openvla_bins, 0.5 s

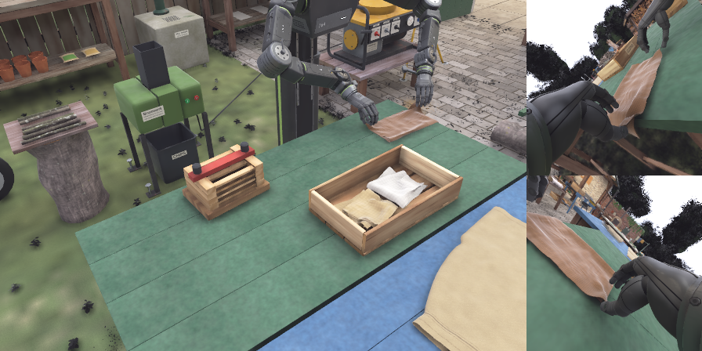R 398 -204 1599, 30 90 33, 59 9 -80, 34, tips 12 16 105, 18 62 105, 4 62 105, -10 63 102, -23 65 92. L 611 -284 1684, -5 97 24, 26 -22 94, 35, tips 12 -16 105, 18 -63 106, 3 -63 105, -10 -63 102, -23 -65 92. Base. Camera 858, -6 -80 -60

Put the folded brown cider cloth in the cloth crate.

124 114 122 136 95 122 107 128 128 128 128 128 128 128 128 128 128 128 128 128 128 128 137 115 132 125 140 139 123 129 129 128 128 127 128 128 126 128 128 126 128 128 126 128 128 128 128
